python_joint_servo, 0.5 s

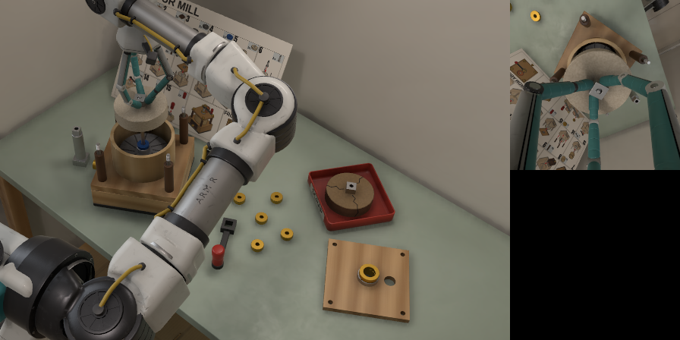R joints 114 8 -85 91 107 -97 -29, 562 115 259, 0 0 -100, -39 92 0, 14, tips 0 -9 197, 14 6 198, -14 6 198. Torso joints 258. Camera -316 -581 1272, 61 29 -74, 50 -86 7
arm.servo_j([1.991, 0.141, -1.490, 1.581, 1.865, -1.685, -0.503])
arm.gripper.move(0.014)
arm.move_thumb(0.000, -0.009, 0.197)
arm.move_index(0.014, 0.006, 0.198)
arm.move_middle(-0.014, 0.006, 0.198)
torso.move(0.258)

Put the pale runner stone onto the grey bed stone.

arm.servo_j([1.896, 0.163, -1.572, 1.662, 1.768, -1.582, -0.472])
arm.gripper.move(0.028)
arm.move_thumb(0.000, -0.004, 0.196)
arm.move_index(-0.029, -0.003, 0.177)
arm.move_middle(0.028, -0.002, 0.178)
